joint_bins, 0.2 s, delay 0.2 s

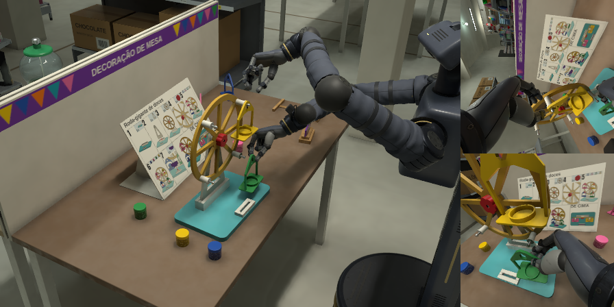R joints 74 -2 -78 82 32 -58 109, 566 253 148, 4 72 -70, 100 -6 0, 0, tips 15 40 124, 25 54 126, 5 55 125, -10 42 56, -22 41 51. L joints 131 31 -105 95 67 -97 32, 589 231 393, 12 70 -71, -99 13 -4, 20, tips 15 -29 124, 23 -64 125, 6 -65 125, -10 -40 66, -21 -39 60. Torso joints 573. Base. Camera -3 1510 1049, 39 -74 -54, -88 -47 0

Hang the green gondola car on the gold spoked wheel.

131 128 123 126 124 129 140 0 129 128 128 128 128 128 128 128 128 128 129 127 128 129 127 128 128 128 129 128 128 129 53 128 128 128 128 128 128 128 128 128 128 128 128 128 128 128 129 128 128 128
